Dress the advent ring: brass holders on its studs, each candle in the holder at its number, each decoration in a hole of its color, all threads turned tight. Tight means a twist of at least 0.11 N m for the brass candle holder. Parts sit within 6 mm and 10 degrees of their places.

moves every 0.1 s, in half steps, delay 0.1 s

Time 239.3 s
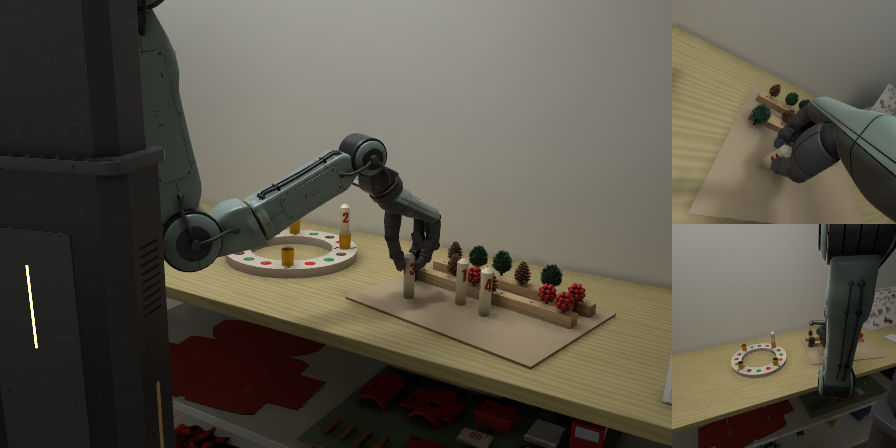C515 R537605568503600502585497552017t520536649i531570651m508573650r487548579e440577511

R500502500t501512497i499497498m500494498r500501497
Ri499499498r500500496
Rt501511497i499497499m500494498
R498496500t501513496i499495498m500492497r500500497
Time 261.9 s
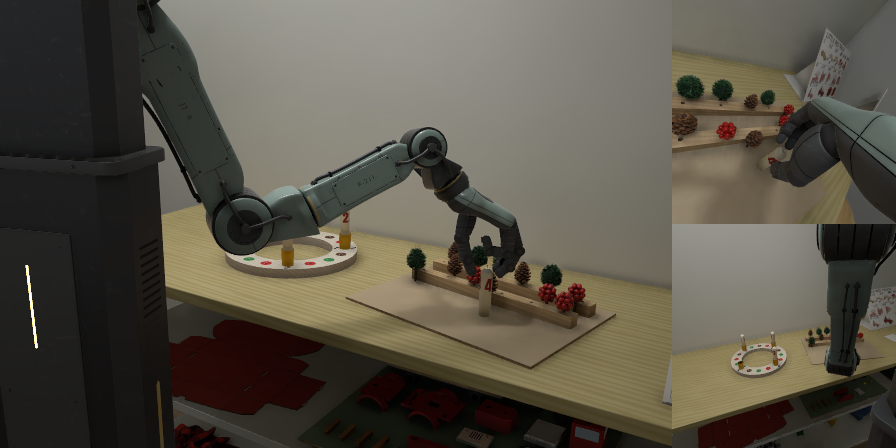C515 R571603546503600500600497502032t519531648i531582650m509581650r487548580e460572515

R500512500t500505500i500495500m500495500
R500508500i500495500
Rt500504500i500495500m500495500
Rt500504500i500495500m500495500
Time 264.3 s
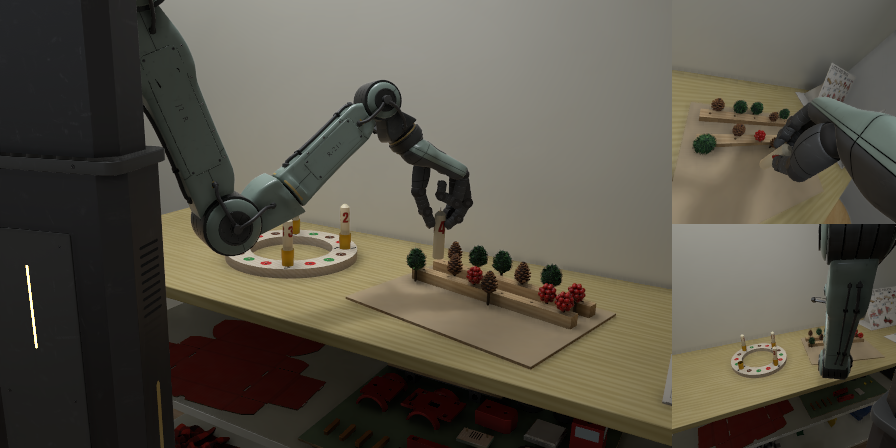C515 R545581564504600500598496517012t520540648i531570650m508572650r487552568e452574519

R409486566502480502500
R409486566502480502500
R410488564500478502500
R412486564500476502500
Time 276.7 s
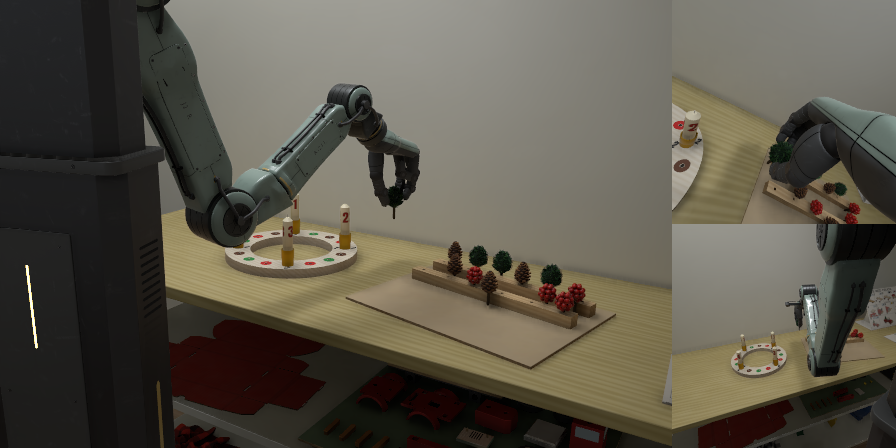C515 R527578613511599511571484568035t520528649i530582650m508581650r486552568e451572529

R441482585500496500500
R439488585500496500500
R437492584500496500500
R437496584502496500500
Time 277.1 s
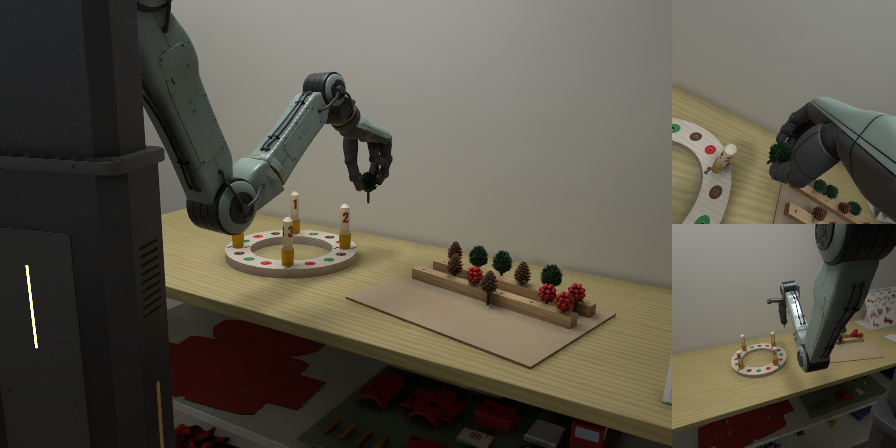C515 R515576629511599510570485570035t520528649i530582650m508581650r486552568e449569539

R439496585502496500500
R439502585
R439508585500498500500
R439518583
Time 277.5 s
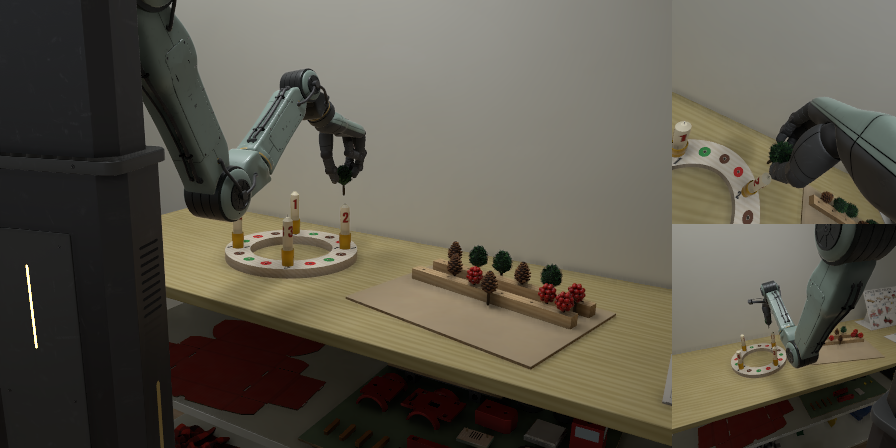C515 R501576648511599511569485571035t520528649i530582650m508581650r486552568e446566549

R442526579
R447542574
R452558565
R466570545
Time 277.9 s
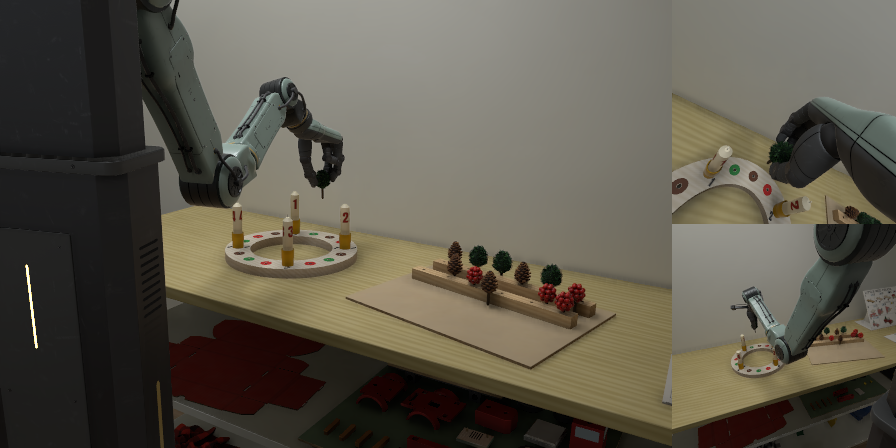C515 R489585664511599510569485571035t520528649i530582650m508581650r486552568e441562556

R479574527
R492564511
R498548502
R500526498
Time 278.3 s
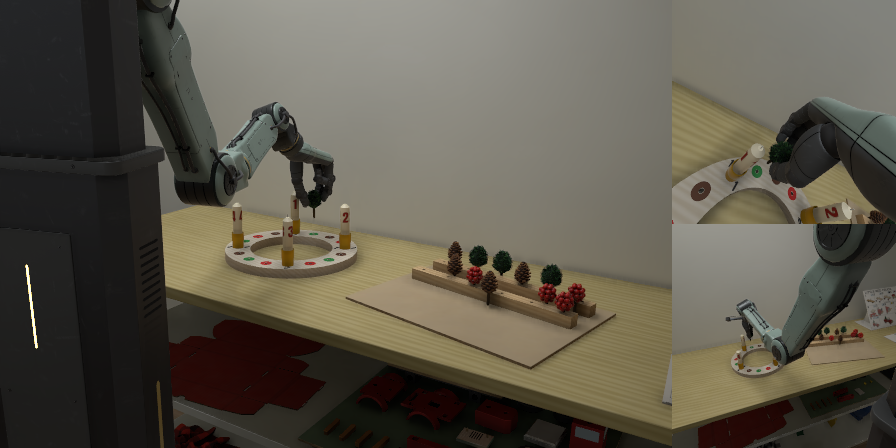C515 R486600668511599511569485571035t520528649i530582650m508581650r486552568e440563556

R500508498
hold
hold
R502512500500500502500
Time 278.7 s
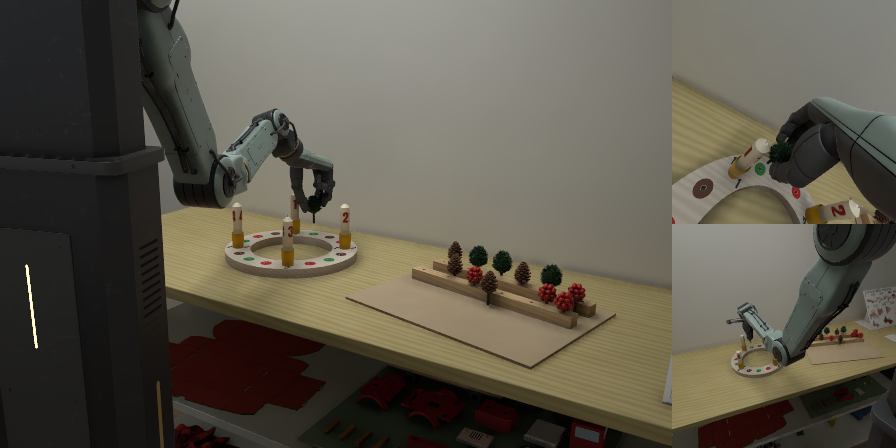C515 R486600668511599511569485571035t520528649i530582650m508581650r486552568e439563555

R502524500497500506500
R502526500
R502522500
R500520500
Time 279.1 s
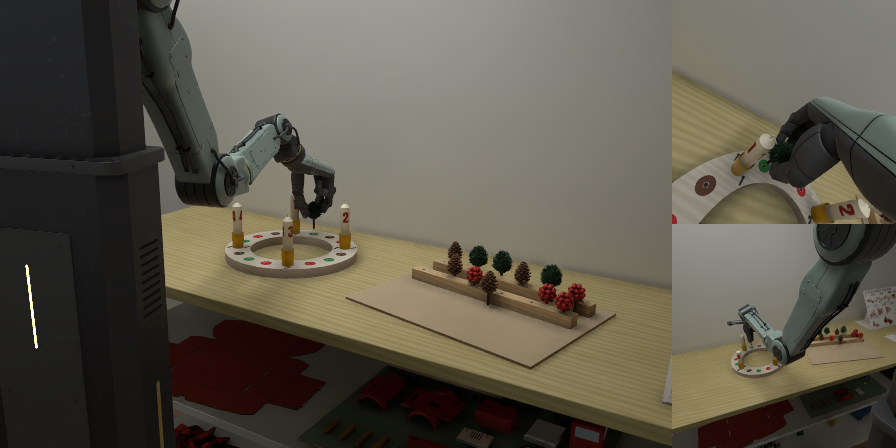C515 R486605668508599510569487571035t520528649i530582650m508581650r486552568e440563556

R500516500
R498514500
R500510500
R500506500
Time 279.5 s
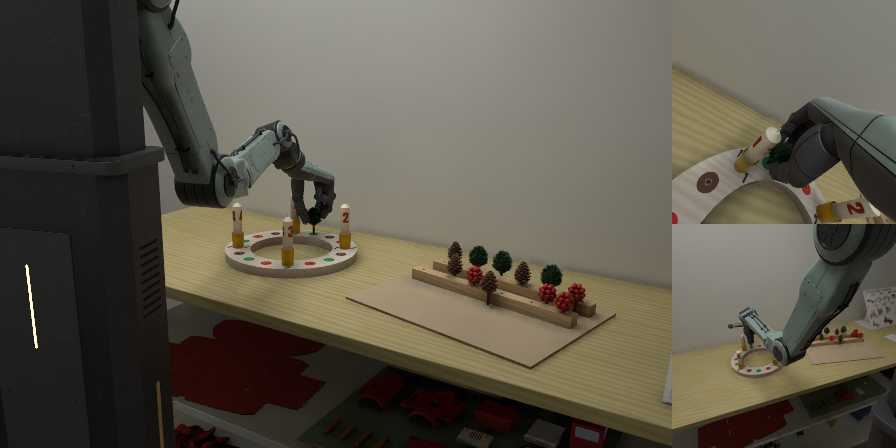C515 R486608668508599510569487571035t520528649i530582650m508581650r486552568e440563555

hold
hold
hold
R500506500
R500512500
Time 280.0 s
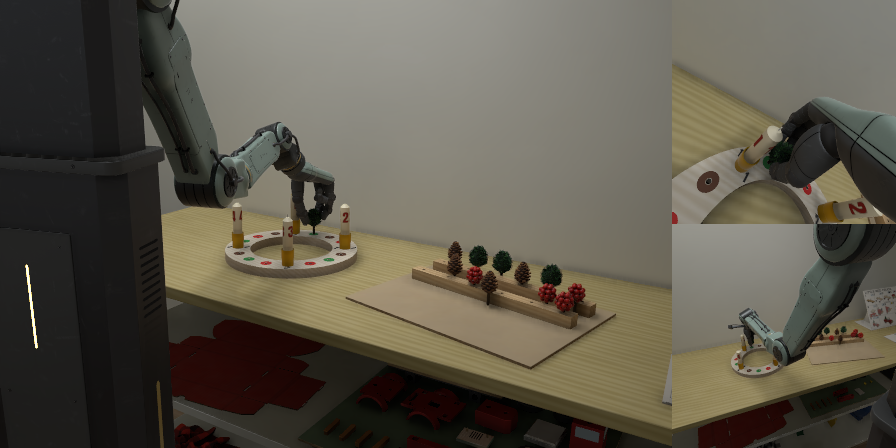C515 R486609668508599510569487571035t520528649i530582650m508581650r486552568e440563555

R500514500
R500510500t499508499i500497500m500496499
R500506500t500503500i500499500m500499500
Rt500499500i500501500m500501500
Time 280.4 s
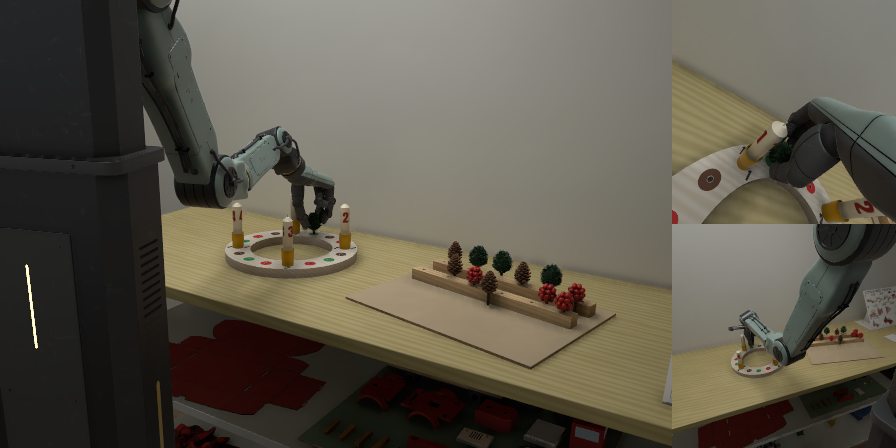C515 R486611668508599510569487571035t519528649i531582650m508582650r486552568e440563555

hold
Rt500499500i500501500m500501500
Ri500501500m500501500
Rt500497500i500503500m500503500
Rt500495500i500506500m500507500r500498503
Rt500496500r501497507
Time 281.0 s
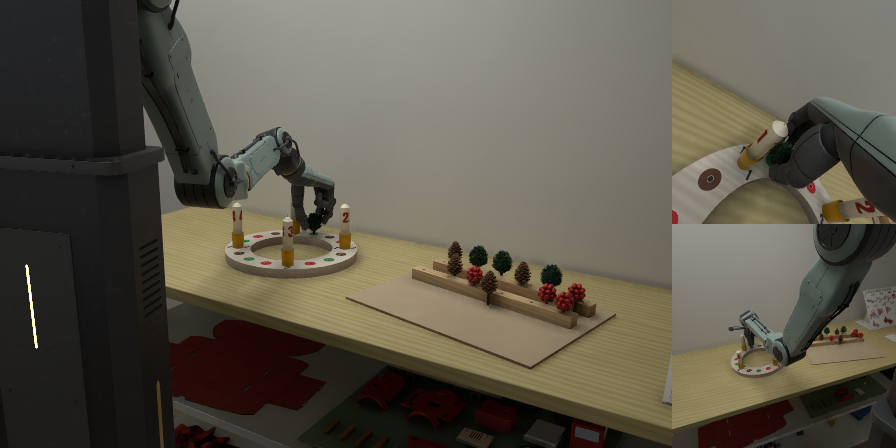C515 R486611668508599510569487571042t519525649i531585650m508585650r486552568e440563555

Rt500499500r501497508
R500498500r500499507
R500480498r500500505
R502456498t500502500i500498500m500498500r500500504
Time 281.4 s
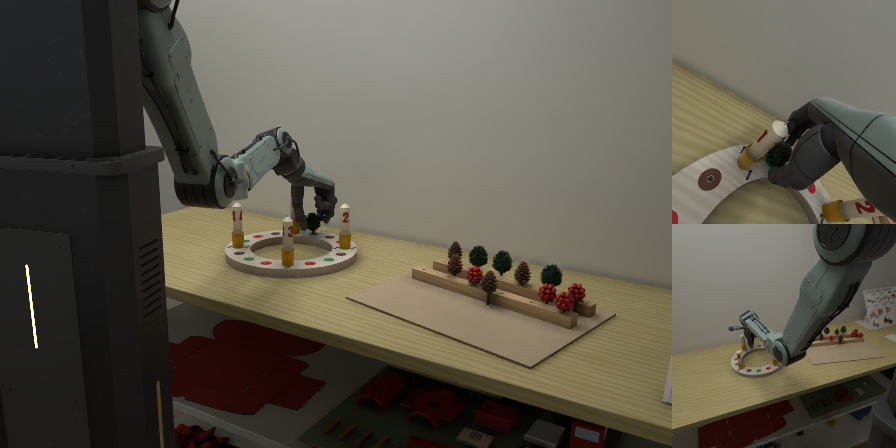C515 R486611668508599510569487571048t519522649i531589650m508590650r486549577e440563555

R512434492
R526422480
R547422465
R563432452498502500500
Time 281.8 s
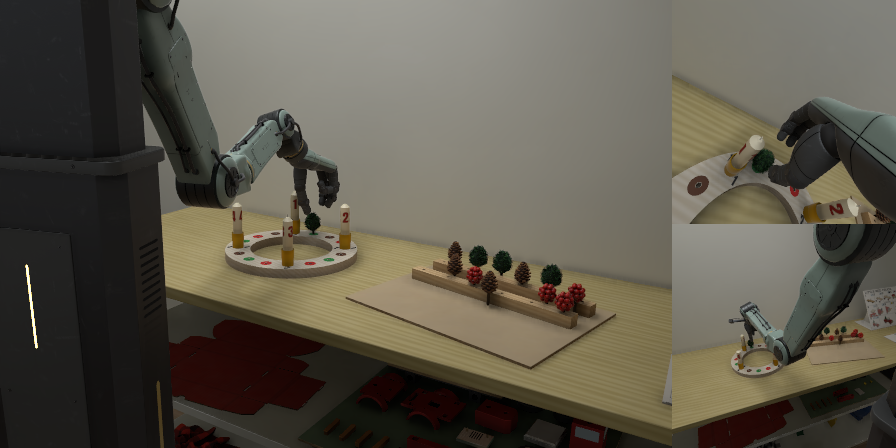C515 R490596665509599510569487571045t519524649i531587650m508588650r487549580e442563554

R575450442
R582464437500502500500
R586476436500504500500
R587482434
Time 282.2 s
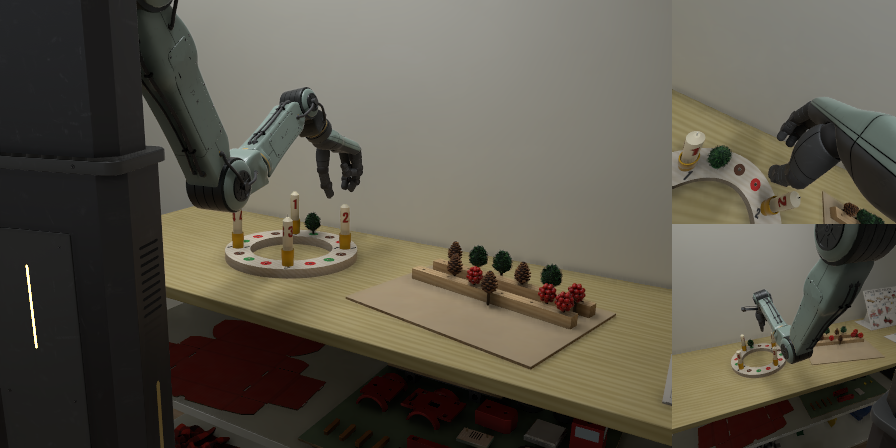C515 R507586652509599510570487570045t519524649i531587650m508588650r487549580e449564550

R587488434500504498500
R587492434
R587494434500504498500
R587492432
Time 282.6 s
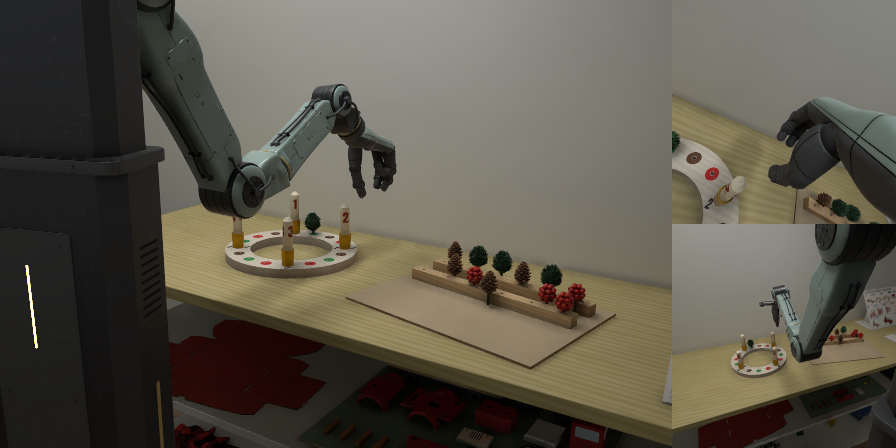C515 R526583638510599510572486568045t519524649i531587650m508588650r487549580e456565544

R587494432500504500500
R589496434500504500500
R587504434500504498500
R585512433
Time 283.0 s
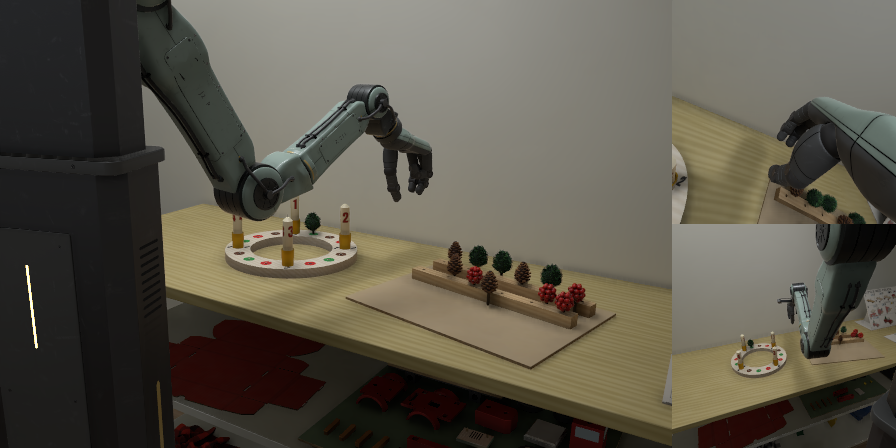C515 R546582624510599510573486567045t519524649i531587650m508588650r487549580e464564539

R582526437500502498500
R575540442500502498500
R558558455
R538568470500502498500
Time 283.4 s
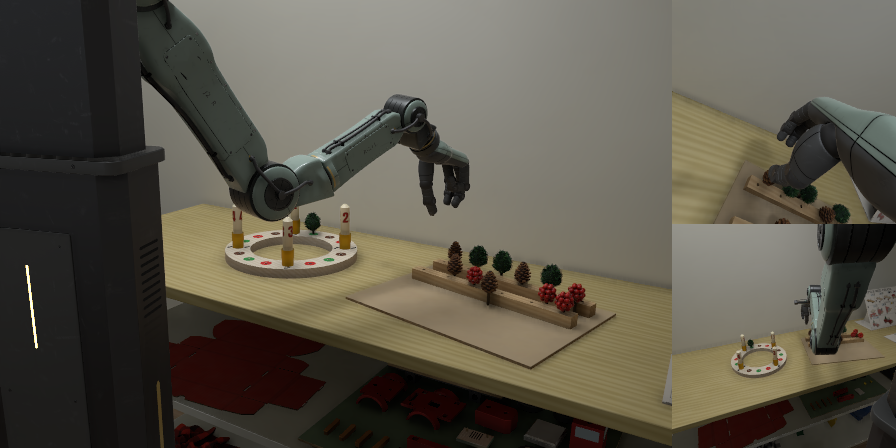C515 R564589610511599510574485566045t519524649i531587650m508588650r487549580e471563534

R517562485
R505548495
R500526500
hold
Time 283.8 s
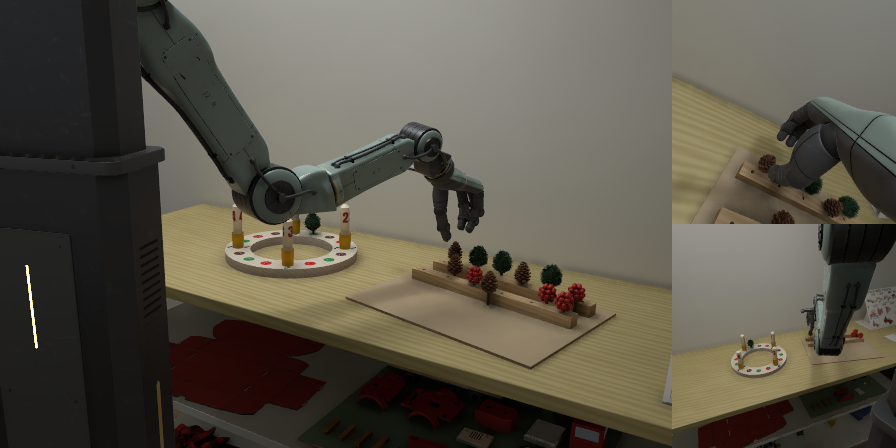C515 R567601607511599510574485565045t519524649i531587650m508588650r487549580e470564532

hold
hold
R500512502
R500526502
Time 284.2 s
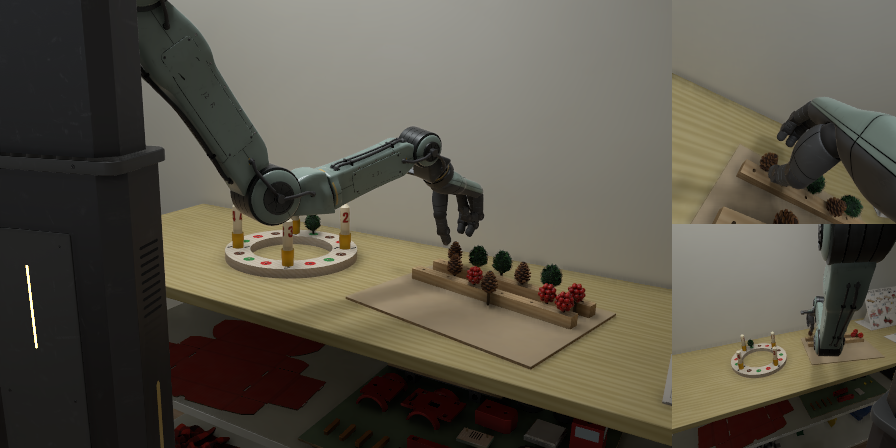C515 R567604607512599510574484565045t519524649i531587650m508588650r487549580e470564532

R500534502
R500536500
R500530500
R498522500t500503500i500499500m500497500
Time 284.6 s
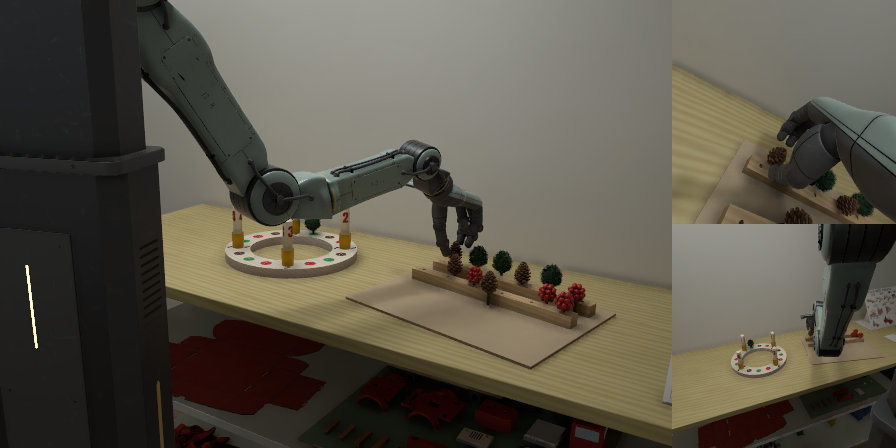C515 R568610608512599510574484565045t519524649i531587650m508588650r487549580e469564532

R498516500t500506500i500495500m500494500
R500510500
Rt500506499i500495500m500494499
Rt500505500i500495500m500494500
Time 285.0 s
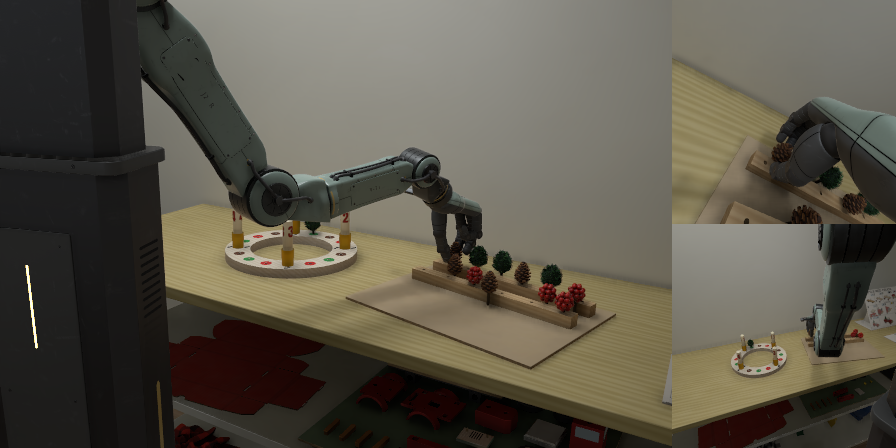C515 R567612608512599511574484565033t519530649i531582650m508582650r487549580e469564532

Rt500504500i500495500m500495500
R500502500t500499500i500495500m500500499
Rt500503499i500499500m500499499r500500499
Rt501508498i499499499m500497499r500500498
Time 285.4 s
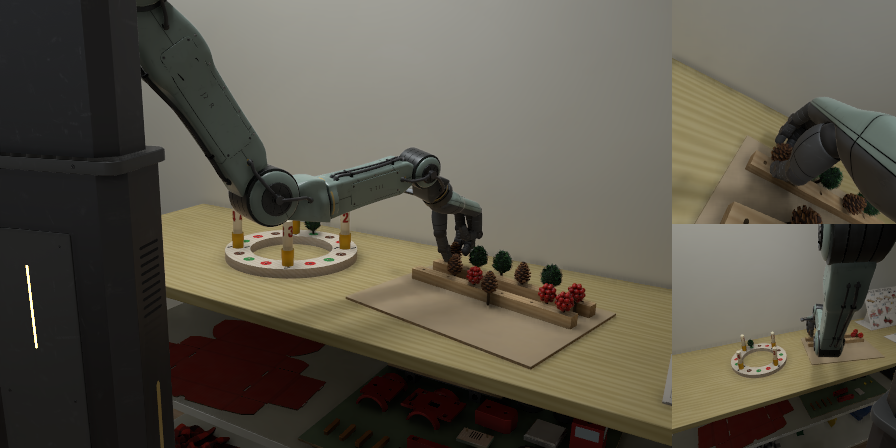C515 R568612608512599511574484565029t519530649i531578650m508579649r487549580e469564532

Rt501511498i499498499m500496499r500500496
Rt501508498
Rm500496499r500500496
Rt500507499r500500497
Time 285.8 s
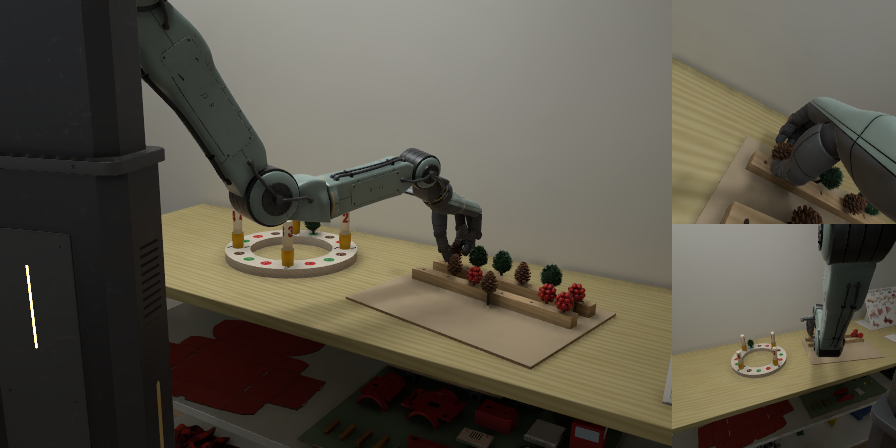C515 R568613608512599510574484565028t520533648i531580650m508579650r487549576e469564532

R498498500i500496499r500500497
R498482500r500501497
R500464500t500508498r500501497
R497440504m500496498r500501497
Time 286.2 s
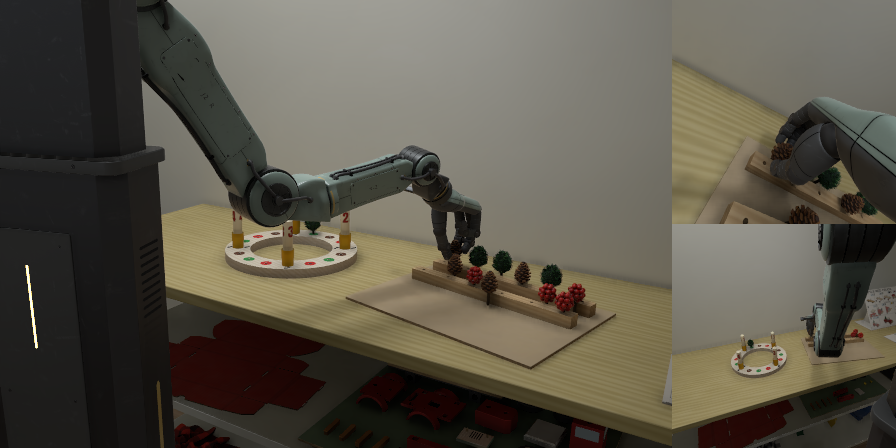C515 R567609608512599511574484565027t520533649i531579650m508578650r487550571e469564532

R486428510r500501497
R467428527t500509498m500495498
R446438543500498500500t500510498i499496499r500501498
R427454556r500501499
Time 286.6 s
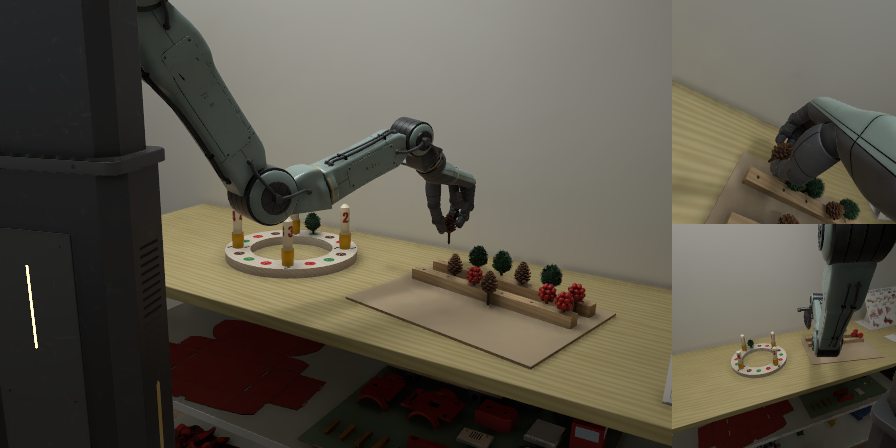C515 R560594613512599511574484565027t520533649i531579650m508578649r487551568e467564534

R418468563498498502500
R413478566500496502500
R413484568500496500500
R413490568500496500500
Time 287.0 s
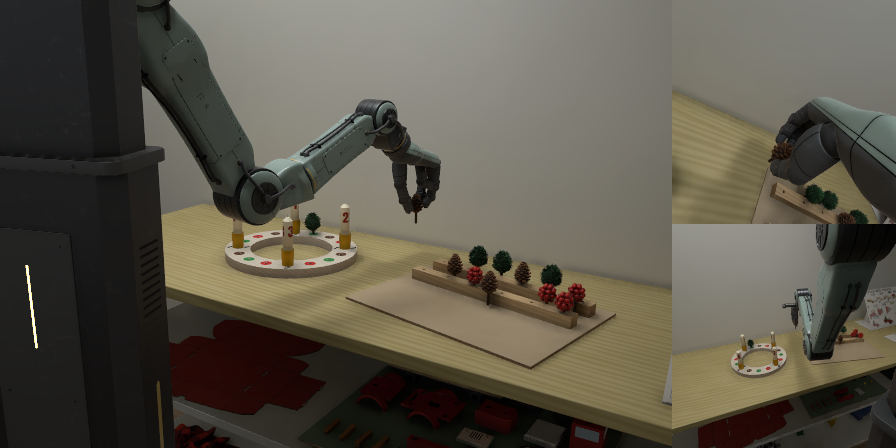C515 R539588629512599511572484567027t520533649i531579650m508578649r487551568e460566539

R413490568500496502500
R413490568500496502500
R413490568500496500500
R413494568500496500500
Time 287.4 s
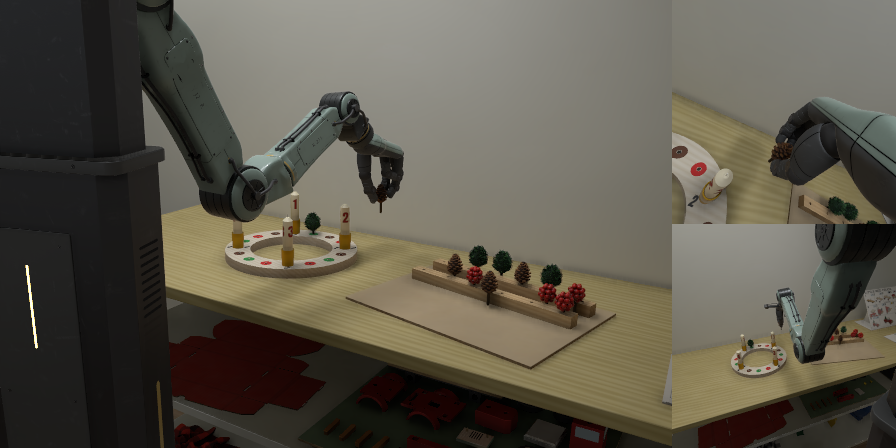C515 R522586642512599511571484569027t520533649i531579650m508578649r487551568e453566545

R413500568502496502500
R413512566502496502500
R420524561500496500500
R437544550
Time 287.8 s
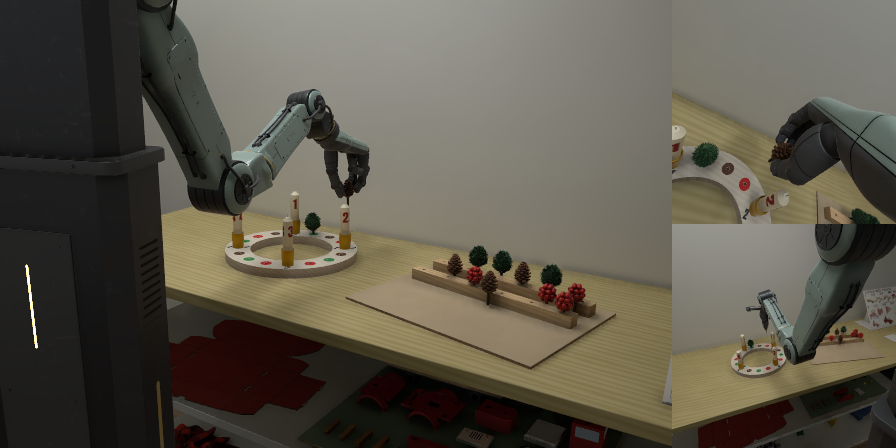C515 R501590658511599511569484571027t520533649i531579650m508578649r487551568e446565551

R455558535
R477558516
R491546505
R498526500
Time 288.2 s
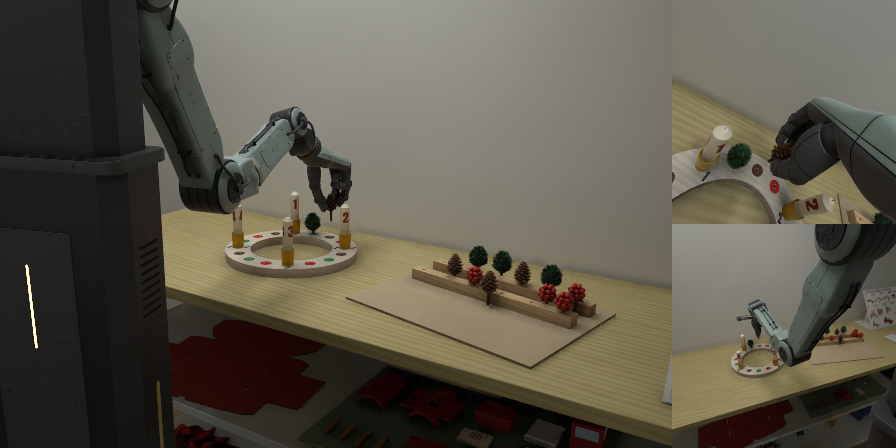C515 R497600661511599511569485571027t520533649i531579650m508578649r487551568e443565551

R500508500t499509498
hold
R500500500
R500502500
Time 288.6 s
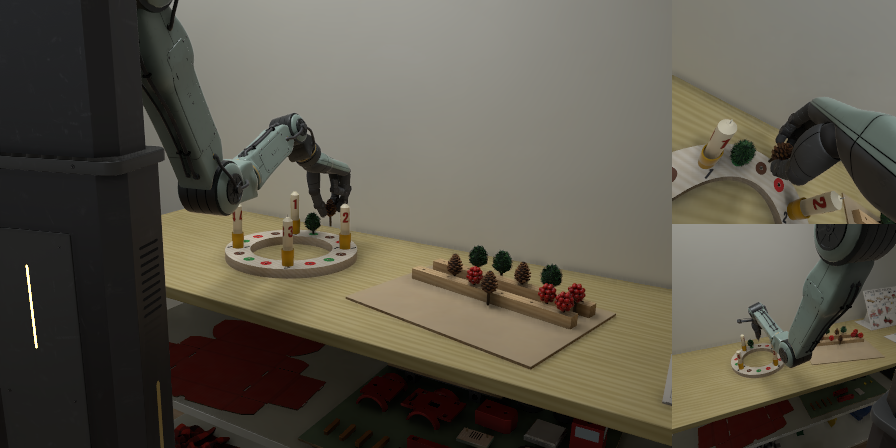C515 R497601661511599511569484571027t520533649i531579650m508578649r487551568e443565551

R500512500498498502500
R500522500
R500526500498500502500
R498524498
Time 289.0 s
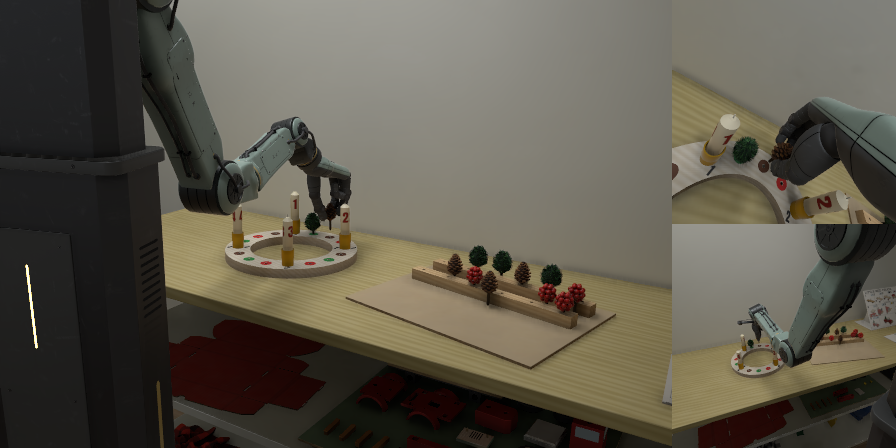C515 R497606661510599510568486572027t520533649i531579650m508578649r487551568e443565551

R498518500
R500516500
R500512500
R500510500
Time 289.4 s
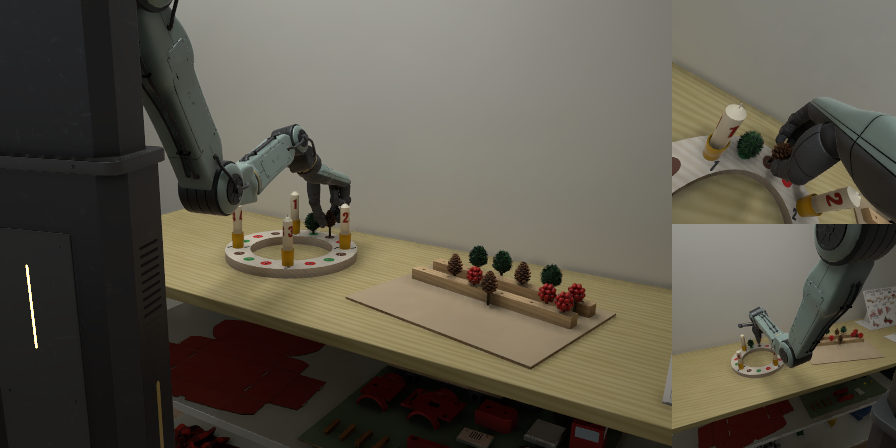C515 R496609661510599510569487572027t520533649i531579650m508578649r487551568e443565551

R500506500
hold
hold
R500508500
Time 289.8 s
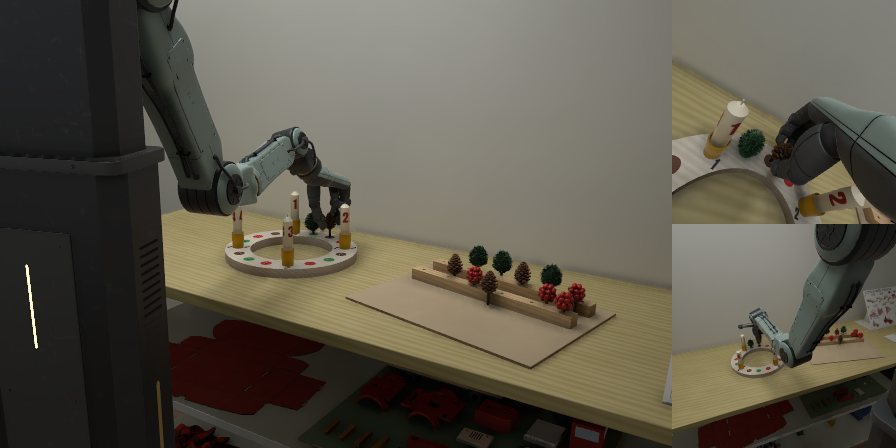C515 R496610661510599510569487572027t519533649i531579650m508578649r487551568e443565550

R500514500
R500514500
R500510500t500507498i500497499m500496499
Rt500502500i500499500m500499500
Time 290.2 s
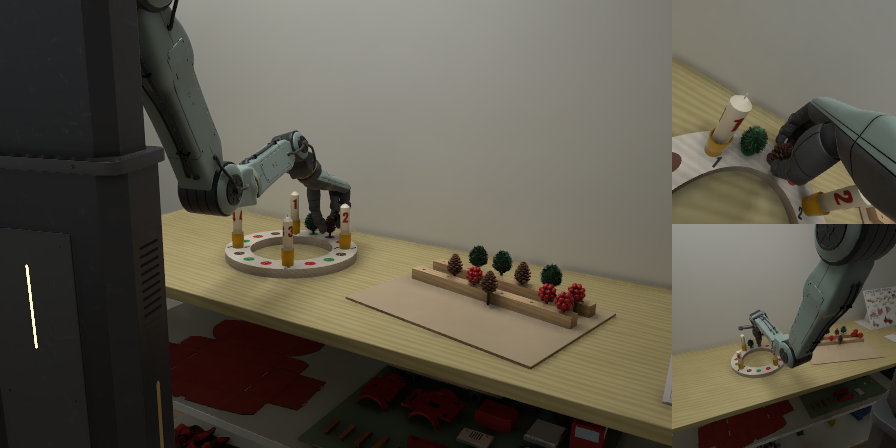C515 R496613661510599509568487572027t519533649i531579650m508578649r487551568e443565550

R500502500t500499500i500501500m500501500
hold
Ri500501500m500501500
Rt500499500i500501500m500501500
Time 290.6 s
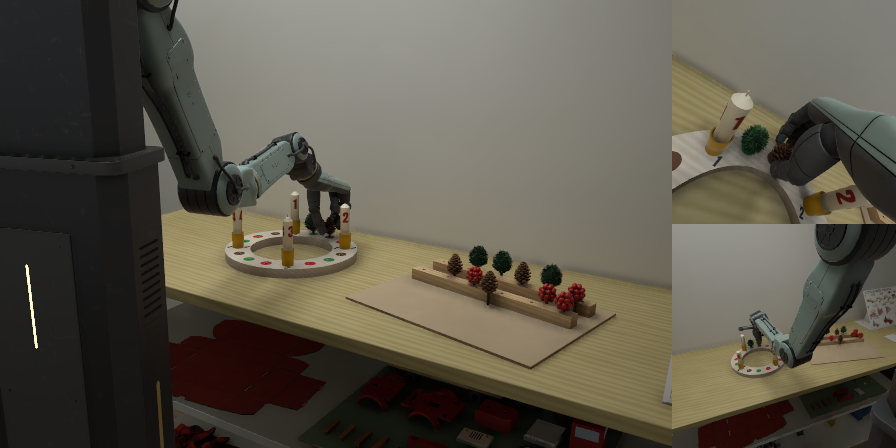C515 R496613661510599510568486572030t519531649i531580650m508580650r487551568e443566550

Rt500497500i500503500m500503500
Rt500495500i500504500m500504500
Rt500496500m500504500r500499503
Rt500498500r500499506
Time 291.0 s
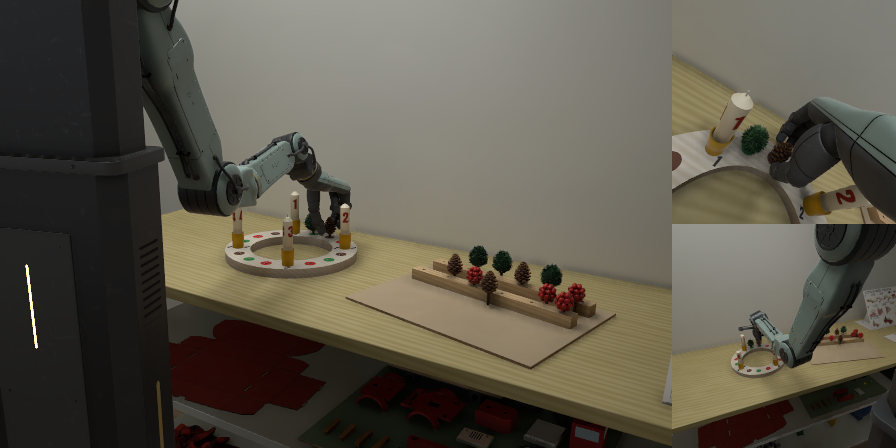C515 R496613661510599510568486572038t519527649i531584650m508584650r487551568e443566550

Rr500499506
R500484500r500499507
R500464498i500501500m500501500r500499506
R505442495500502500500t500498500i500503500m500503500r500499504
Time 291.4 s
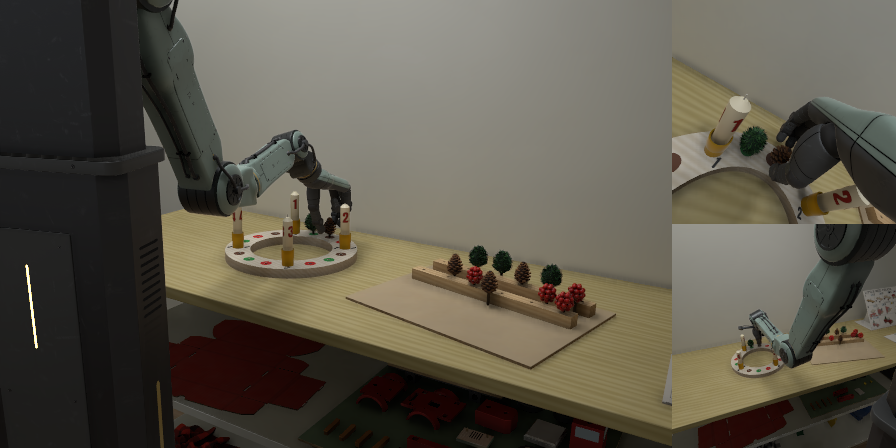C515 R497609661510599510569486572040t519526649i531585650m508585650r487549577e443565550

R510426488500504500500r500499502
R521418475500508500500
R533420461500512502500
R548430447500516502500
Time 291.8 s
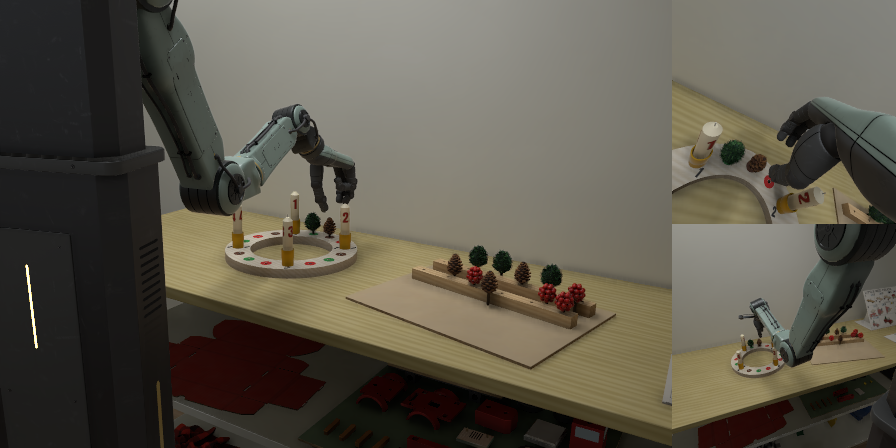C515 R501592655510599510573486567044t519525649i531587650m508588650r487548579e445565550

R558444437500520500500
R563460428498522500500
R564472424498524500500
R566482422498526500500
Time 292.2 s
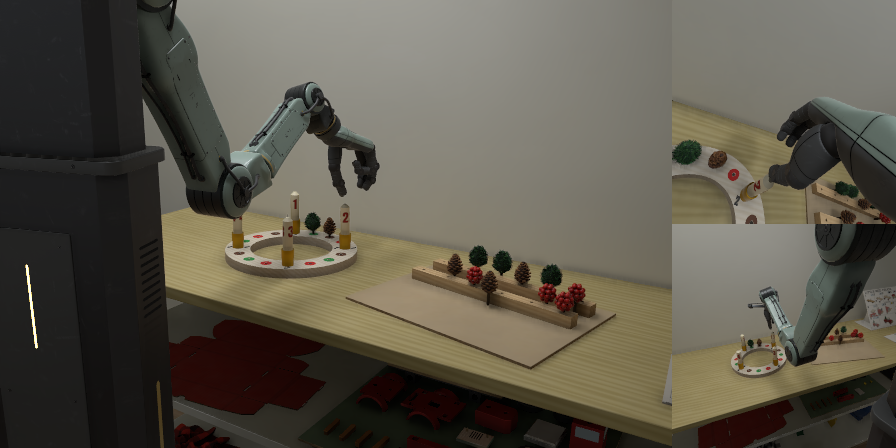C515 R514582641511599508582486555044t519525649i531587650m508588650r487548579e448566547

R568490423498526498500
R571494421500526498500
R569500421498526500500
R566502422498528500500
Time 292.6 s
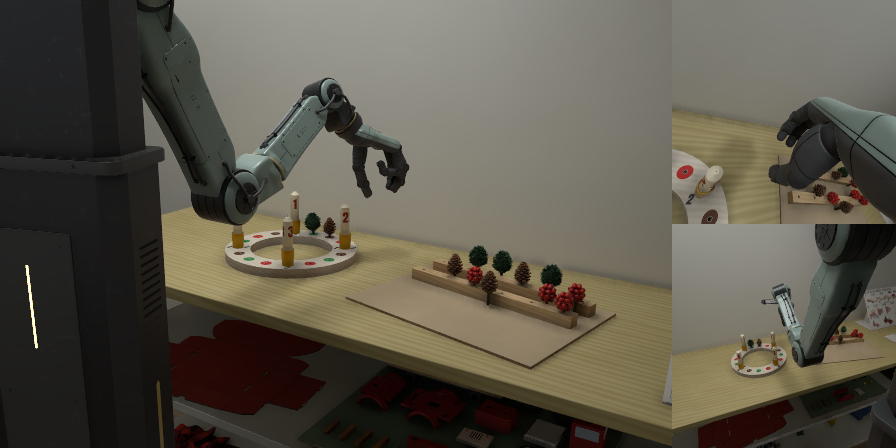C515 R530581623513599506592486538044t519525649i531587650m508588650r487548579e452567542

R566502422498528498500
R568504423498526498500
R568506423500526500500
R566510422500528500500
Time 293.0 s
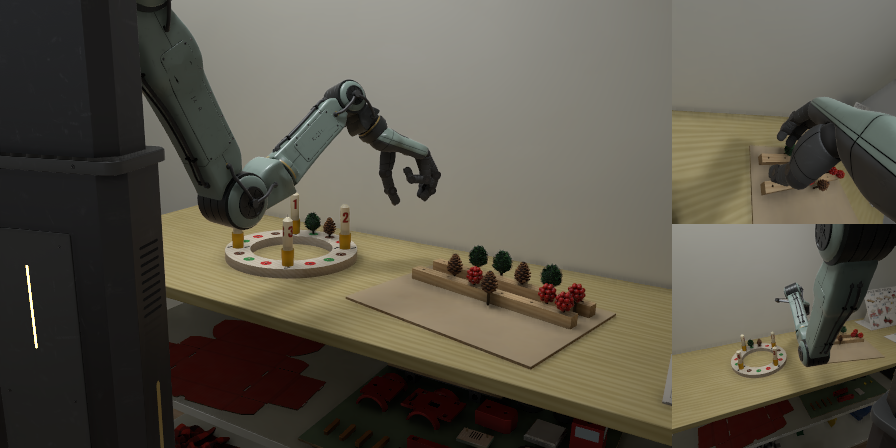C515 R545582606514599503597486518044t519525649i531587650m508588650r487548579e456568538

R566518424498526498500
R563530430498524498500
R556542433498524498500
R544554447498518498500
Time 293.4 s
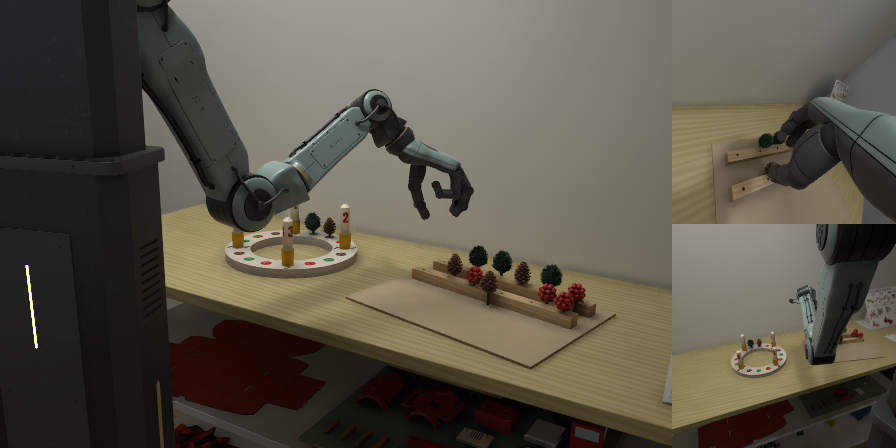C515 R559588590515599500599485499044t519525649i531587650m508588650r487548579e460568534

R531566463500512498500
R515560482500506498500
R505548495
R500528500
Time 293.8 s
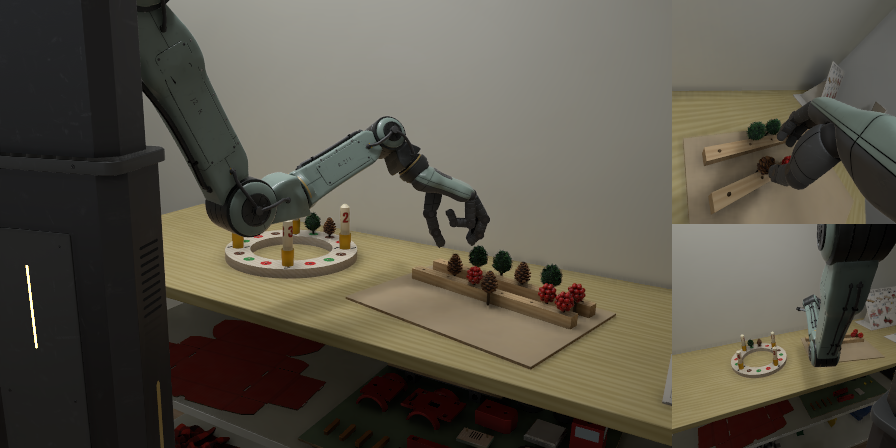C515 R563601585515599499599485494044t519525649i531587650m508588650r487548579e459569531

R498510500500502500500
R500500500
hold
hold
R500510500
